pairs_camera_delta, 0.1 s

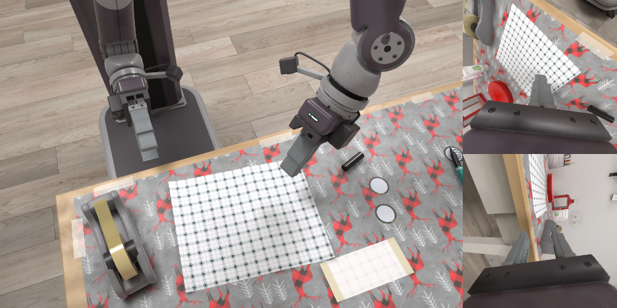R -148 -9 641, 33 90 -28, 16 -35 -92, 46. L 96 19 571, -40 72 56, 64 -22 74, 0. Camera 573, 1 -51 -86

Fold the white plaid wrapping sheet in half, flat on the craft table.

R: position x=+1 y=+1 z=+1 rotation rx=-0.1 ry=+0.1 rz=-0.1 | L: position x=+0 y=+0 z=+1 rotation rx=-0.1 ry=-0.1 rz=+0.0
